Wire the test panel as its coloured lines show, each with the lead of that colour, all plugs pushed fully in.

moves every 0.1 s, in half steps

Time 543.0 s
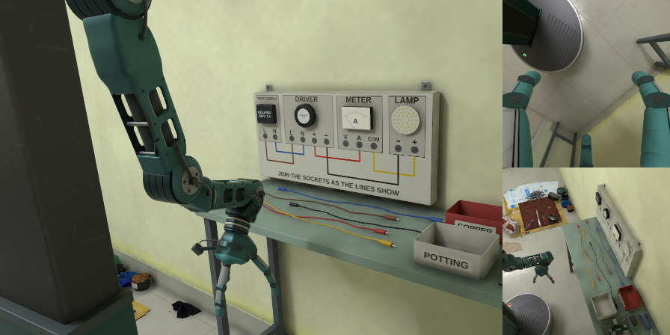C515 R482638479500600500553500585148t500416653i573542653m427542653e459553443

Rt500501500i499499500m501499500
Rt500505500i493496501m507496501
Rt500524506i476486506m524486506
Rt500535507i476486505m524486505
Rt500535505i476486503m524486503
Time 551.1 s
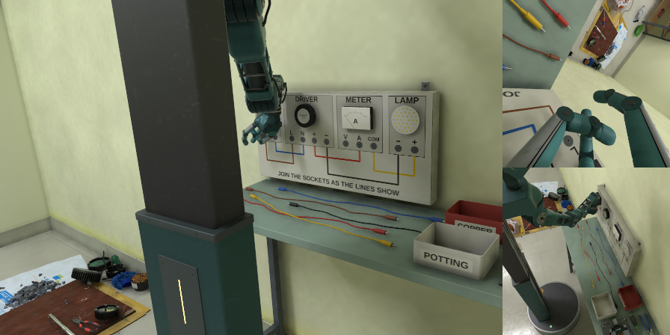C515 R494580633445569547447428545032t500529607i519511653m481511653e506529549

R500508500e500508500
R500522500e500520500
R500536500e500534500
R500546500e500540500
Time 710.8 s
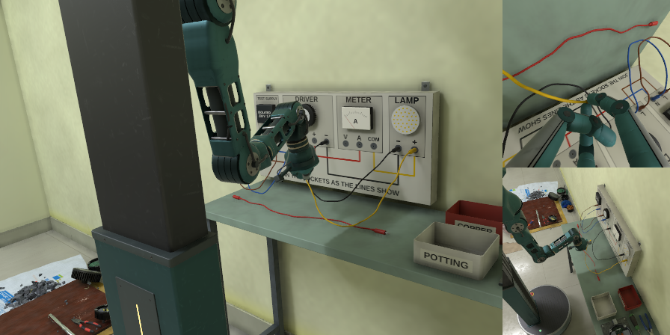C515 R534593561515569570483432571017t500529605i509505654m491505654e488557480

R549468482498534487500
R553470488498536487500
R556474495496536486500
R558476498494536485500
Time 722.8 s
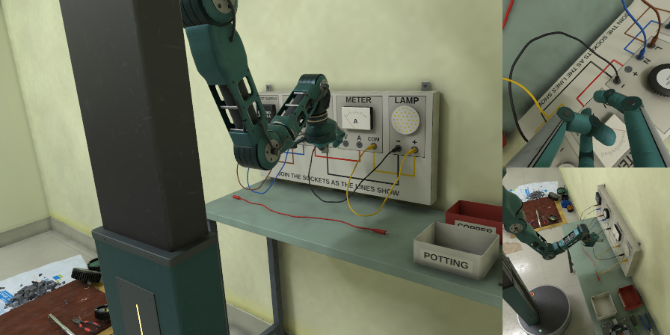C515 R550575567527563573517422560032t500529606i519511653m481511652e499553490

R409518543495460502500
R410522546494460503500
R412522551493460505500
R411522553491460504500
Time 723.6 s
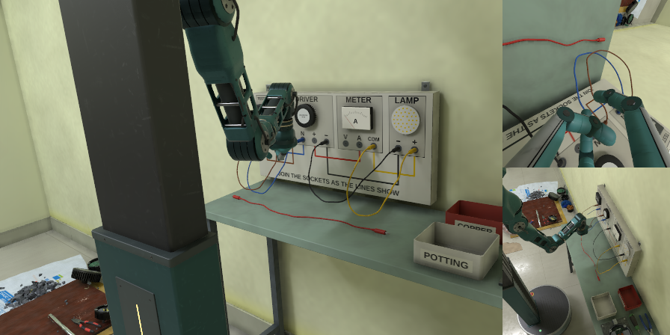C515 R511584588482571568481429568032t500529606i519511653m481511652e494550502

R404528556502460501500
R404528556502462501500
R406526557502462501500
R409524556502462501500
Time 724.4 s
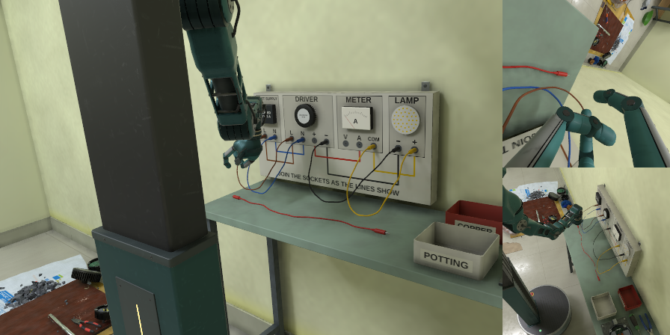C515 R478593607453570554454428552032t500529606i519511653m481511652e488541520

hold
R501498498500500500500
R501500498
R502510501e500510500
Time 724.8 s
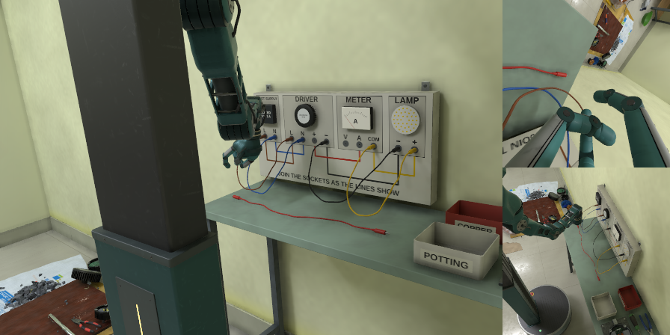C515 R478593607453570554454428552032t500529606i519511653m481511652e488541520

R502526501e500526500
R500542500e500540500
R500552500e500544500
R500552500e500544500
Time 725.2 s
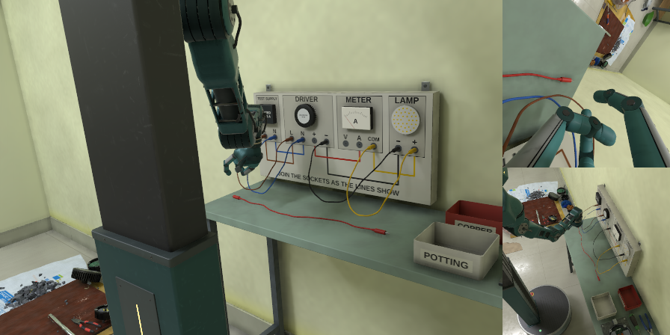C515 R478601607453570554454428552032t500529606i519511653m481511652e488548520

R500548500e500544500
R500544500e500544500
R500540500e500544500
R500530500e500544500
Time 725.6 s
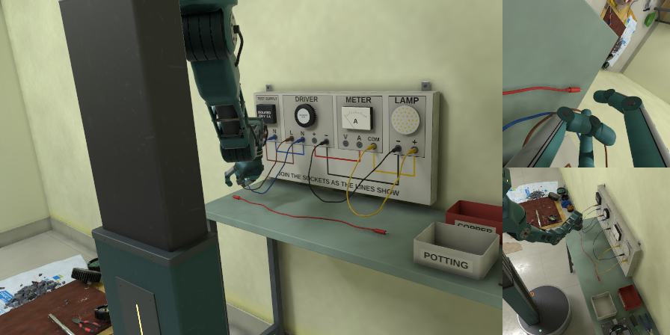C515 R478611607453570554454428552032t500529606i519511653m481511652e488557520

R500516500e500530500
hold
hold
hold
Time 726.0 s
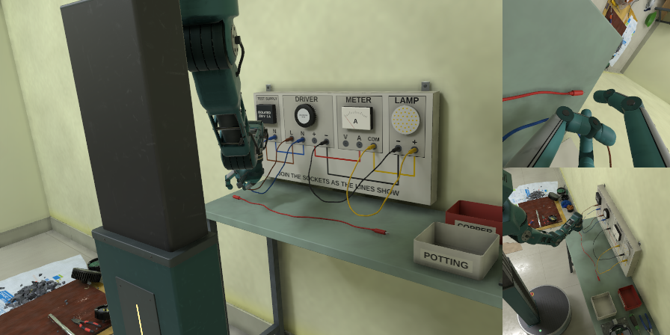C515 R478613607453570554454428552032t500529606i519511653m481511652e488561520

hold
R490522494
R480544491502498501500
R486552497
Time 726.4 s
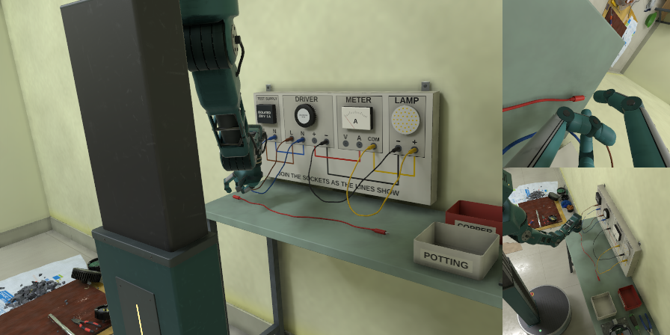C515 R476617606452569554454428552032t500529606i519511653m481511652e487562519

R502542508
R521524523
R531512531
R525510528
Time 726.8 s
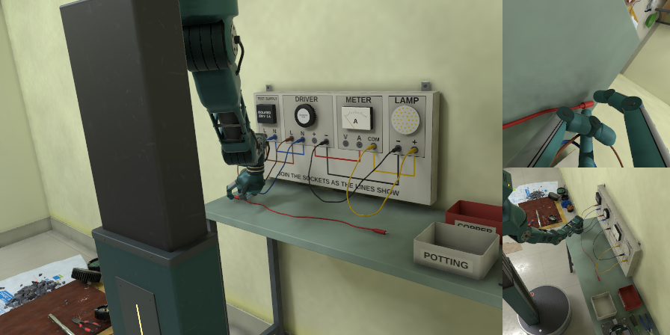C515 R478623610452569554454428551032t500529606i519511653m481511652e489557524

R514514515
R506512506
hold
hold
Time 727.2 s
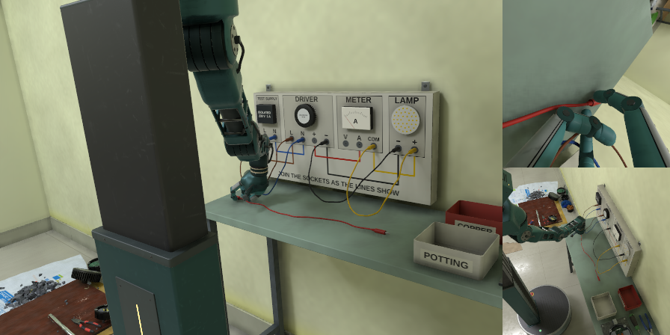C515 R480625612452569554454428551032t500529606i519511653m481511652e490554528

hold
Ri492495500m509495500
Ri489493499m511494499
Ri488493498m512493498
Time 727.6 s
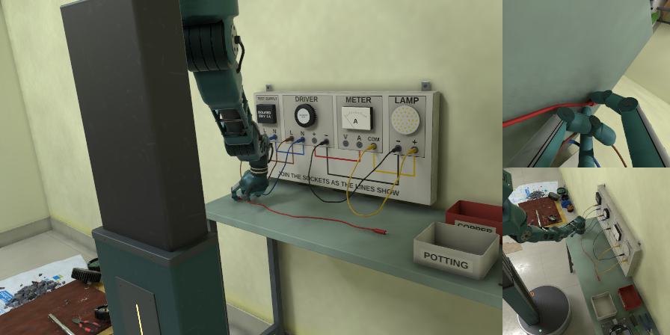C515 R480625612452569554454428551024t500529606i514508653m487508653e490554528

Ri488493497m511494497
Ri487492496m512493497
Ri486492495m513493496
R500504500i484491492m515491494
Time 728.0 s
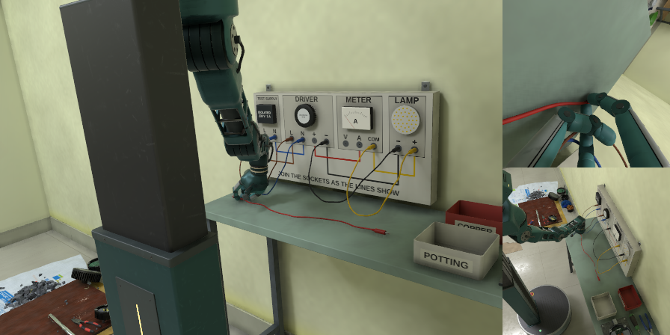C515 R481624612452569554454427551017t500529606i510506655m491505654e490554528

Ri480489487m518490489
Rt500500499i481489488
Rm515491490
Rm514492491
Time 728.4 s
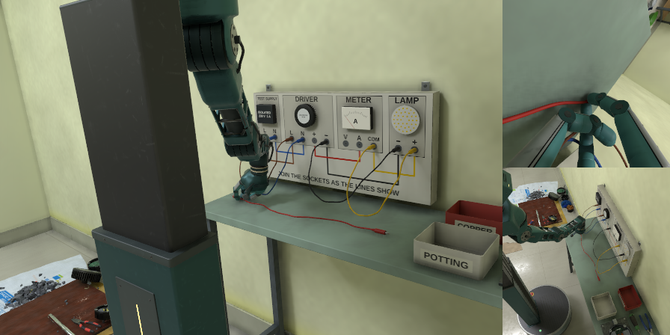C515 R481624612452569554454427551017t500529605i510506655m491505655e490554527

Ri482489488m512493491
R497504498t500500501m511493492
R486498488
R475490475
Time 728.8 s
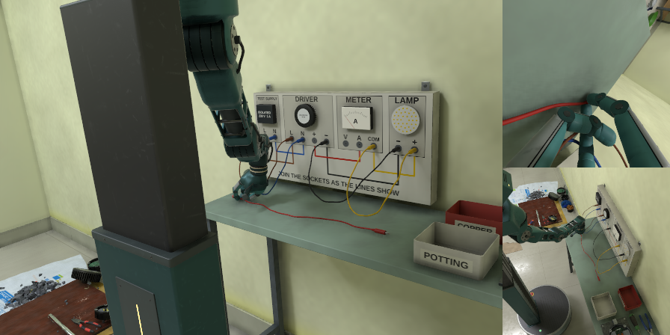C515 R480624611452569554454428551017t500529606i509505654m490506654e489555526

R464486462
R462488458
R474496469
hold
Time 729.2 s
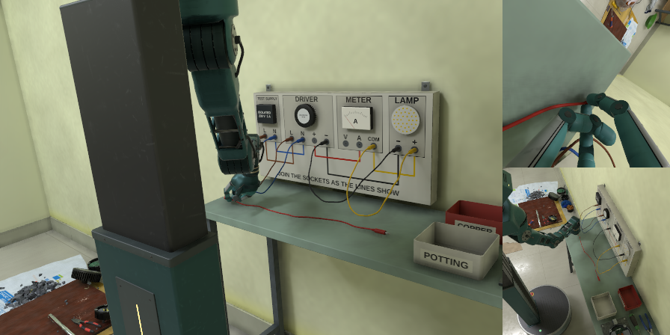C515 R473622604452569554454428551017t500529606i508505654m490506654e485563517

R500500500
hold
hold
hold
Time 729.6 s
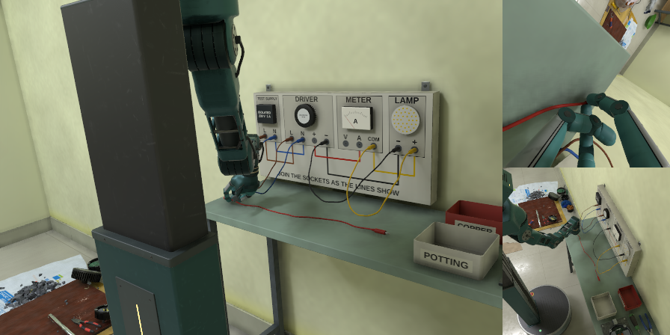C515 R473622604452569554454428551017t500529606i508505654m490506654e485563516

hold
hold
hold
R500490500e499486502
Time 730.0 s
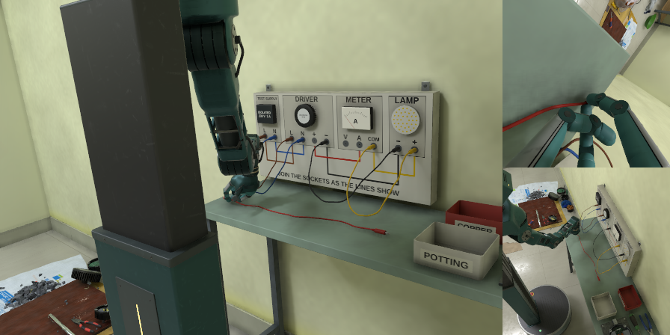C515 R473622604452569554454428551017t500529606i508505654m490506654e485563516

R500472500e499468502
R500454500e499456502
R500446500e500454500
R500444500e500456500
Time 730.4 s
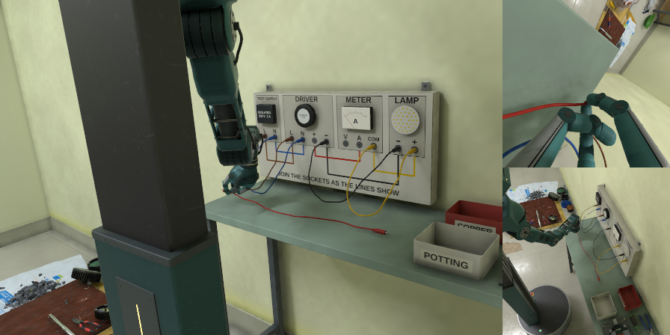C515 R473614604452569554454428551017t500529606i508505654m490506654e485556516

R500450500e500456500
R500456500e500456500
R500460500e500456500
R500470500e501456503
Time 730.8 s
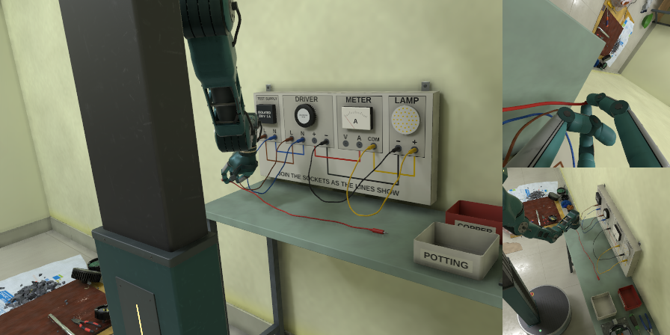C515 R473604604452569554454428551017t500529606i508505654m490506654e485547516

hold
hold
hold
hold
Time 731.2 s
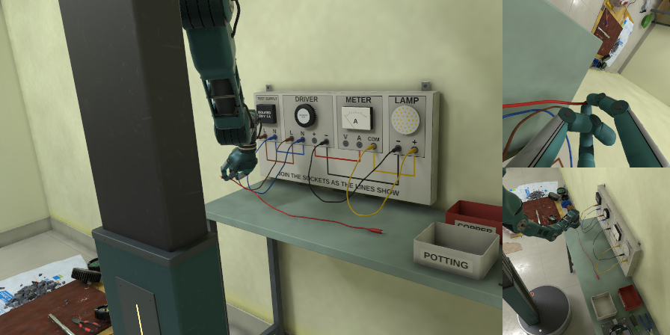C515 R473603604452569554454428551017t500529606i508505654m490506654e485543517

hold
R472490493501508498500
R441478487502518497500
R413468483500528496500
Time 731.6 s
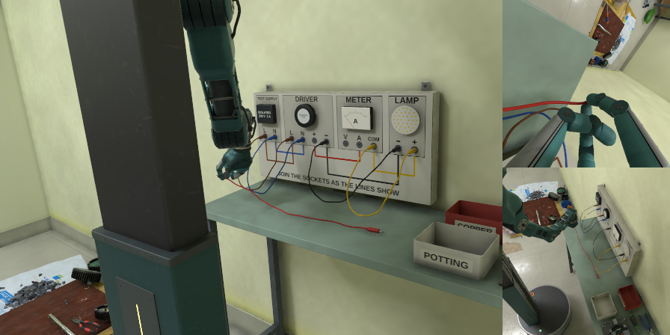C515 R468601603456569557456428554017t500529606i508505654m490506654e482546514

R404462483501534494500
R410460484503538495500
R426460484503538495500
R456462484501538494500
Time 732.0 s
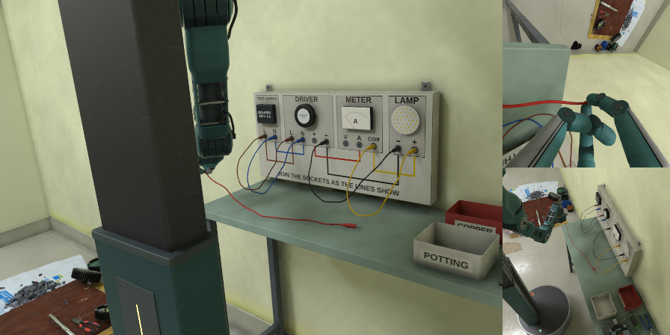C515 R450593600475570567468429562017t500529606i508505654m490506654e472548508

R484464484501538494500
R513466485500538496500
R536468486500538496500
R557470488499538493500
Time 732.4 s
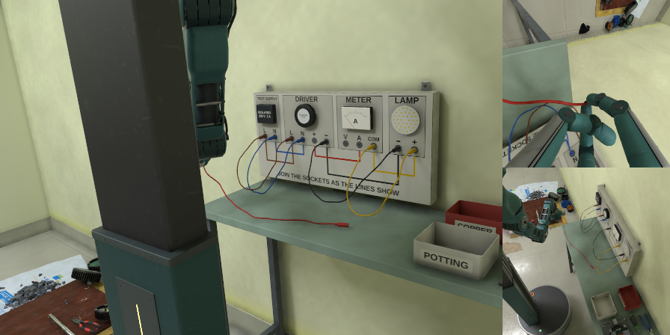C515 R452585597497570571483430569017t500529606i508505654m490506654e469549507

R575472489501536494500
R590474491506536494500
R599478491510536494500
R604480494510534494500
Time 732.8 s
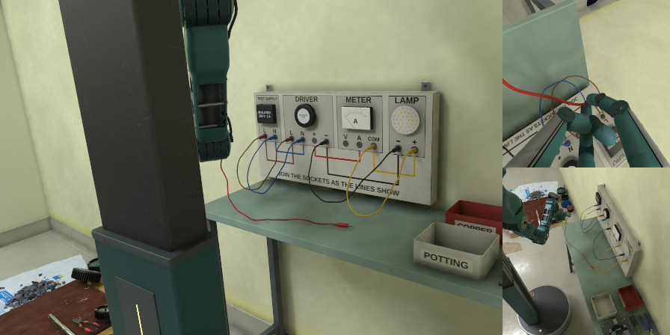C515 R470580595519567571498428569017t500529606i508505654m490506654e472550505

R606484495508534493500
R608486499506534494500
R606488503504532493500
R609490506501532494500
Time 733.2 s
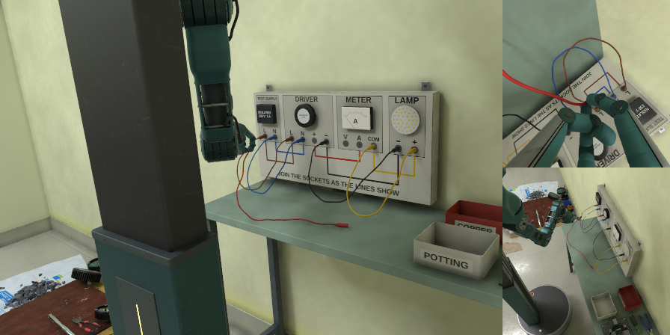C515 R493577594538563568511424564017t500529606i508505654m490506654e477550505

R608494508497532494500
R609498511493532496500
R605498513492530498500
R601500516487530502500
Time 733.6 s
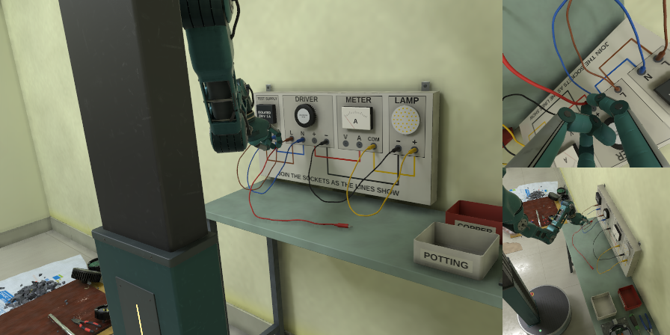C515 R515576596554564555523426564017t500529606i508505654m490506654e484546513

R595500519482528504500
R580500517484524505500
R560500515489518503500
R535500508495510502500
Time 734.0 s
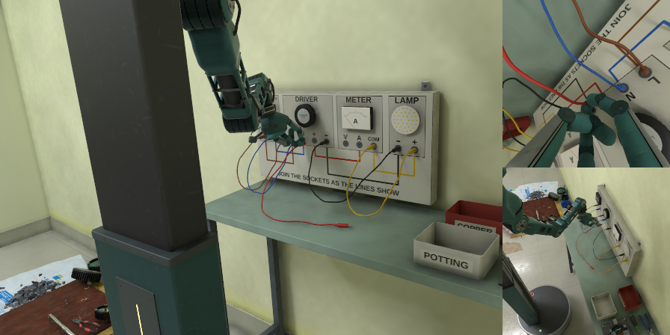C515 R532577599560571538536434566017t500529606i508505654m490506654e491536525

hold
hold
hold
hold
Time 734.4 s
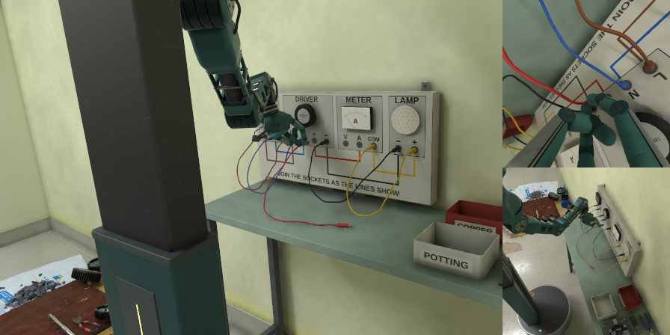C515 R534577599560571537537434566017t500529606i508505654m490506654e492535526

hold
R511502513
R520502525
R522500526
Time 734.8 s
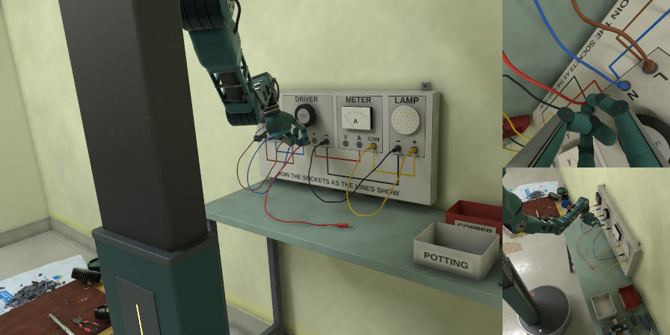C515 R536577602560571537537434566017t500529606i508505654m490506654e494533528

R515500518
R511500513
R508500509
hold
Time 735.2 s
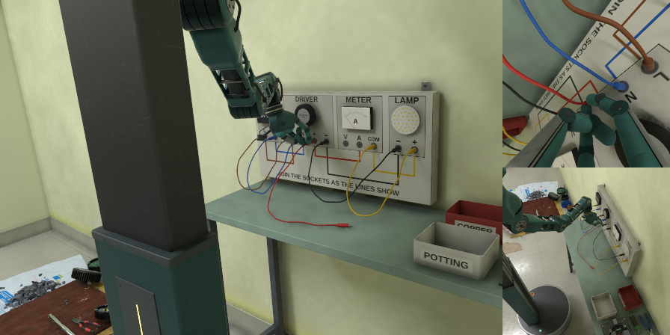C515 R538577604560571536537435566017t500529606i508504654m489506654e495529531

hold
hold
hold
hold
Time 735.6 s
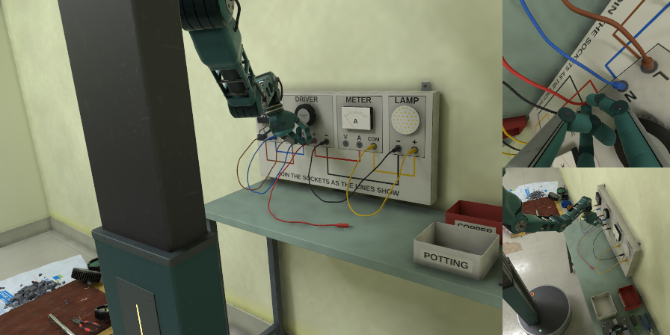C515 R538577604560571536537435566017t500529606i508504654m489506654e495529531

hold
R500500500
R496500495
R493500496
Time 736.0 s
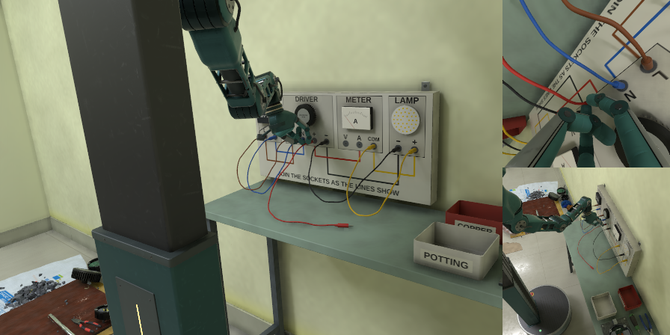C515 R538577604560571537537434566017t500529606i508504654m489506654e495530531

R496498500
R501498503
R504498505
R506498506
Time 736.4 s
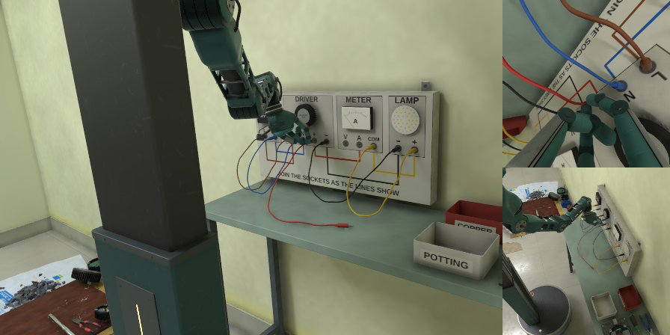C515 R538577605560571537537434566017t500529606i508504654m489506654e495530531

R505500507
hold
hold
R504500505
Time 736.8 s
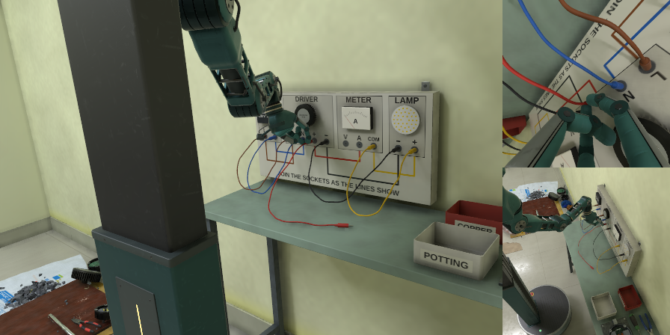C515 R538577605560571536537435566017t500529606i508504654m489506654e495529532

hold
hold
R500500500
R496500495
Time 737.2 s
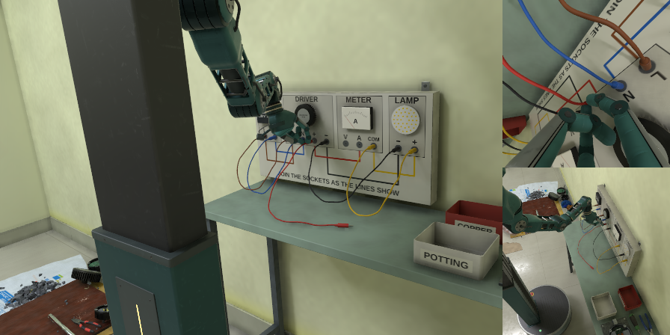C515 R538577605560571537537434566017t500529606i508504654m489506654e495529531

R498502492
R504500493
R506498497
R508498502
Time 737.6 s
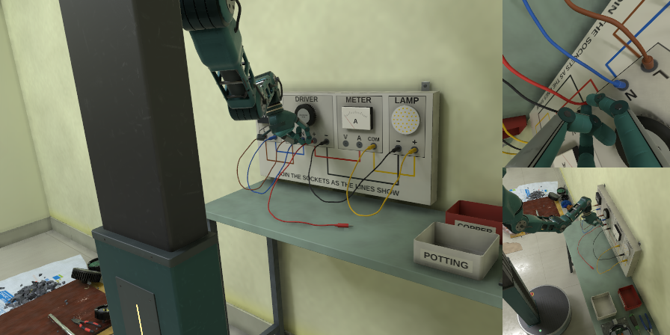C515 R538577604560571537537434566017t500529606i508504654m489506654e495530530

R506498506
R506500506
hold
hold
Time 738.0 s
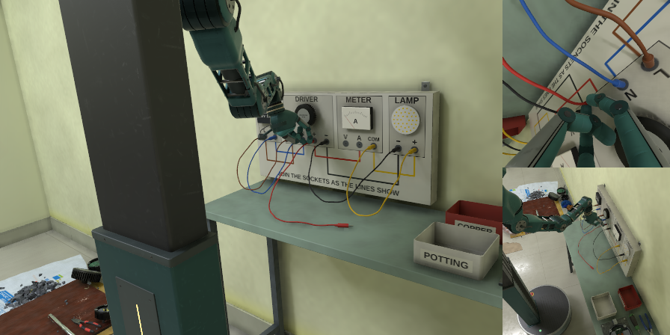C515 R539577605560571537537435566017t500529606i508504654m489506654e495529531

hold
hold
hold
R503500504504500505500
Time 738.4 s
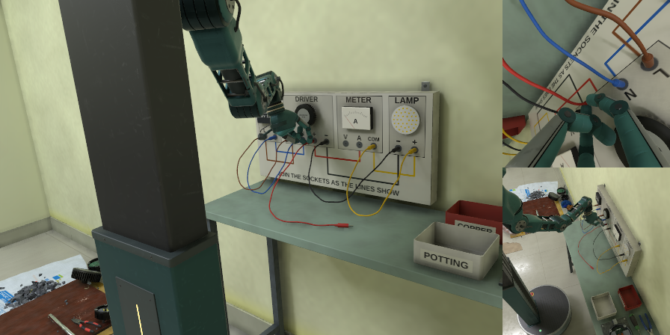C515 R539577605560571537537435566017t500529606i508504654m489506654e495529531

R506500506508500507500
R508500502514500515500
R508500502522500522500
R511500501527500529500
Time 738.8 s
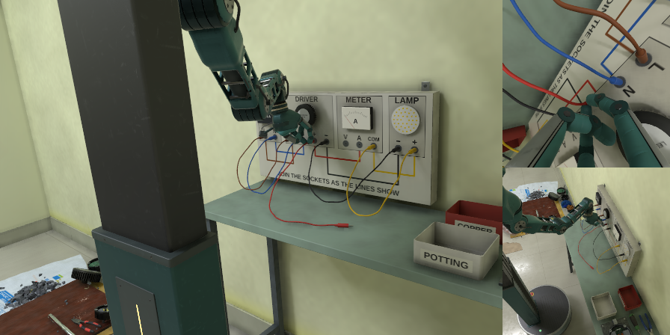C515 R539577605553573543544433560017t500529606i508504654m489506654e498532528

R511500501529498530500
R511500501529498530500
R508500502528500527500
R507500504524500523500
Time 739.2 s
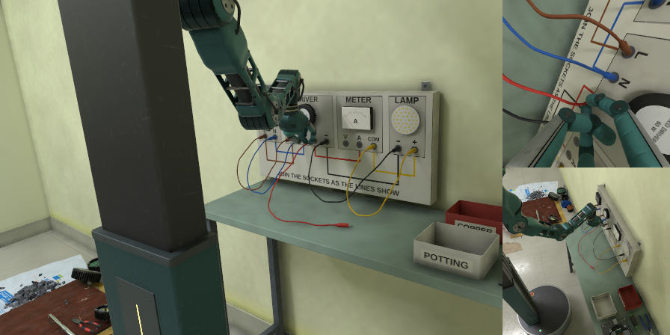C515 R540577605538573558558433547017t500529606i507504654m489506654e503537521

R507502504516500516500
R507500504508500509500
hold
hold
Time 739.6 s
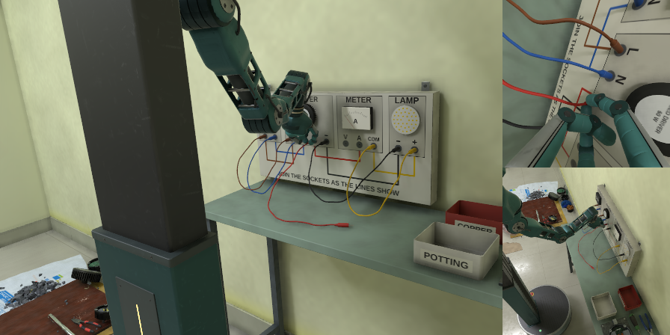C515 R540577605532571563563435542017t500529606i507504654m489506654e505538518

hold
hold
hold
Ri510506500m495503500
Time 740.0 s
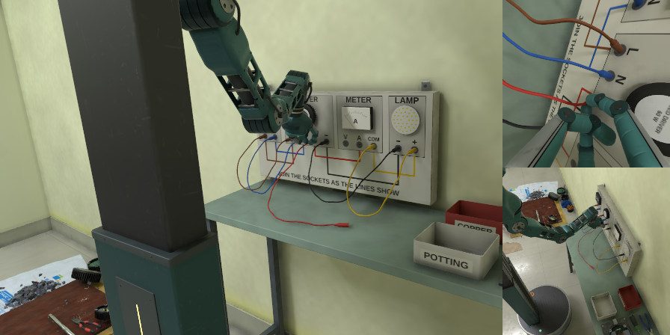C515 R540577605532571563563435542017t500529606i507504654m489506654e505538518

Rt500500499m490506500
Ri510506500m489506500
Rt500500499i510506500
Ri504502500m499501499
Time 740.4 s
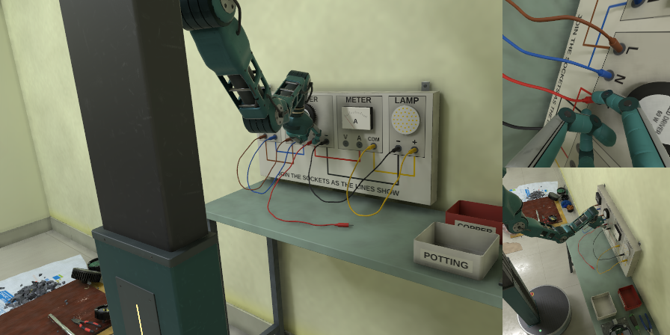C515 R541577605532571563563434542032t500529605i518510653m480512654e505538518

Rt500500501
Rm502499499
hold
hold
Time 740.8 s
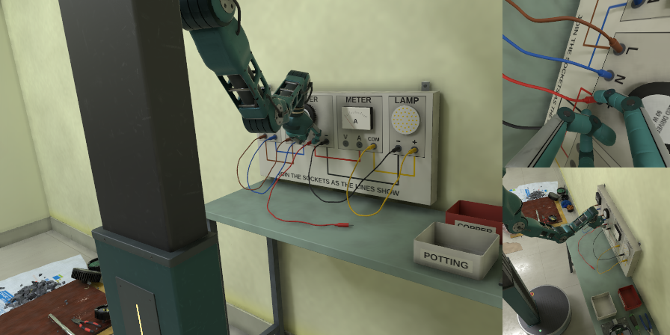C515 R541577605532571563563434542033t500529606i519511653m481511653e505538518

Ri499500499
R498502499
R496510500
R491516500
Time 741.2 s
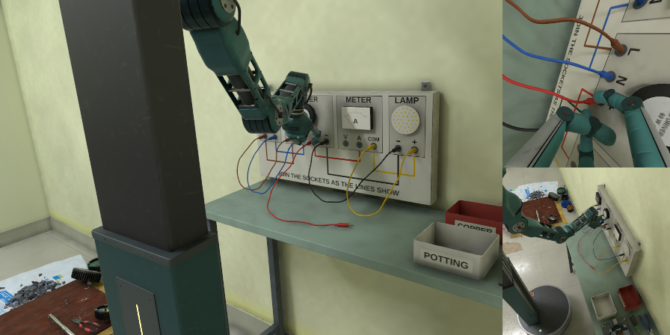C515 R540578605532571563563434542032t500529606i519511652m481511653e505538518

R494514499
hold
hold
hold
Ri490495500m509495499
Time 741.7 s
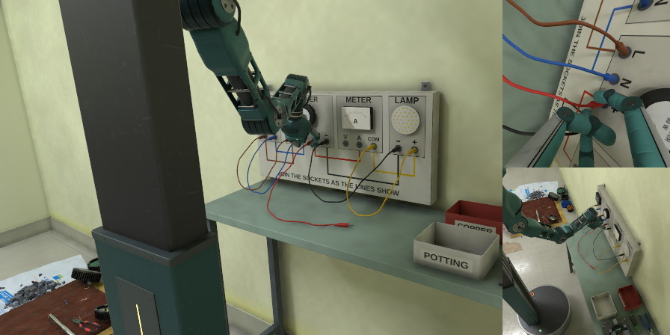C515 R540579605532571563563434542032t500529606i518511652m481511653e504539518

Ri489494500m512493499
Ri489493499m512493498
hold
Ri493496497m508496497
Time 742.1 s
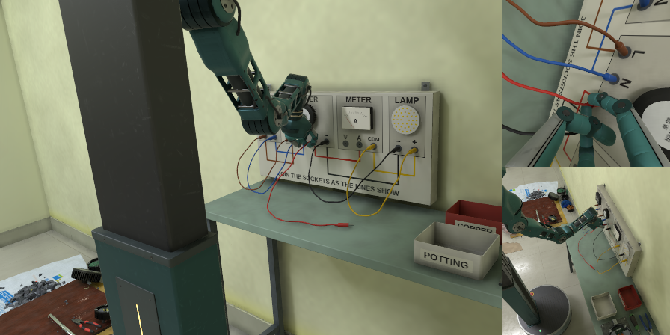C515 R540579605532571563563434542018t500529606i510506653m490506653e504539518

Ri489494495m511493495
Ri486492493m515491493
Ri483490491m516491492
Ri482489489m518490490
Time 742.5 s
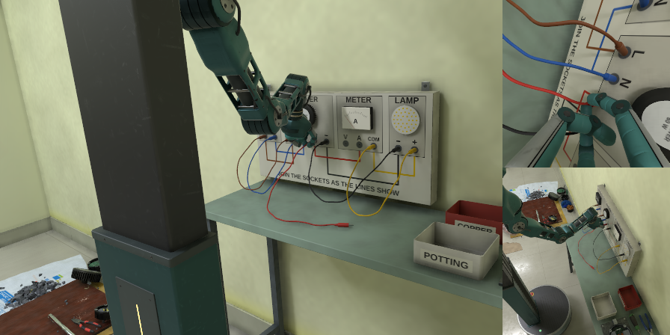C515 R540579605532571563563434542016t500529606i509505654m491505654e504539518

Ri480489486m520489486
hold
hold
hold
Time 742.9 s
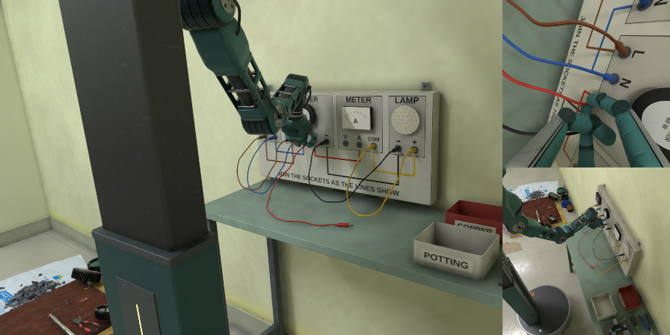C515 R540579605532571563563434542016t500529606i509505653m492505653e504539518

hold
R500496500
R500492500
R503492504
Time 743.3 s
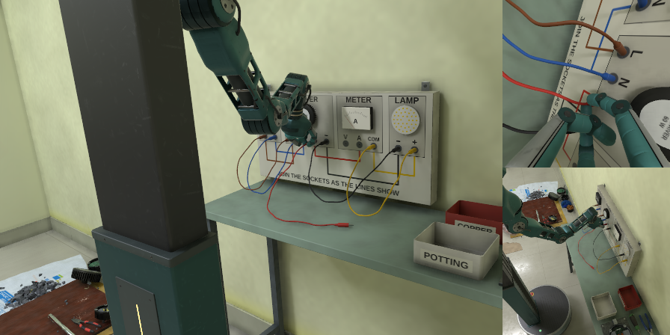C515 R540578605532571563563434542016t500529606i509505653m492505653e504539518

R507496508
R510498510i496498497m504498497
R513498514i493496495m506496495
R516498516i490494493m509495493
